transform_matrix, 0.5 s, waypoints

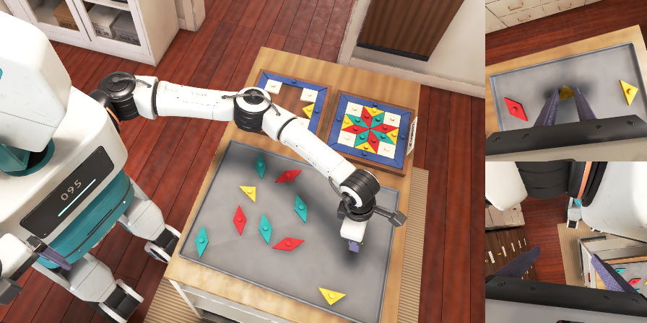R 213 -181 226, 0 0 -100, 0 100 0, 128. L 684 348 30, 25 4 -97, 17 -99 0, 36. Base. Camera 599 -67 936, -28 42 -86, 83 56 1
right matrix: -1.000 0.000 0.000 0.213 0.000 1.000 0.001 -0.181 0.000 0.001 -1.000 0.226; gripper: 0.128
left matrix: 0.953 0.170 0.252 0.684 0.164 -0.985 0.045 0.348 0.256 -0.001 -0.967 0.030; gripper: 0.036
base: 0.000 0.000 0.000

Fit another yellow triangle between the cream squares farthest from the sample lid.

right matrix: -1.000 0.000 0.000 0.213 0.000 1.000 0.000 -0.181 0.000 0.000 -1.000 0.226
left matrix: 0.952 0.170 0.253 0.685 0.164 -0.985 0.045 0.348 0.257 -0.001 -0.966 0.030; gripper: 0.008
